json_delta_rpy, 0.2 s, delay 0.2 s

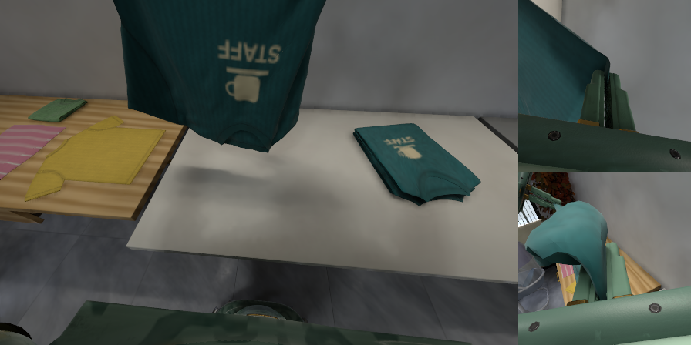R 559 -65 694, 36 93 -5, 93 -36 0, 6. L 544 251 700, 74 -14 -65, 66 0 75, 4. Base. Camera 166 7 487, 62 5 -78, 8 -100 0

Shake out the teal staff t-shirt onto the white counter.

{"right": {"position": {"x": -0.1, "y": 0.5, "z": 0.1}, "grip": 0.05}, "left": {"position": {"x": -0.4, "y": -0.3, "z": 0.5}, "grip": 0.00}}
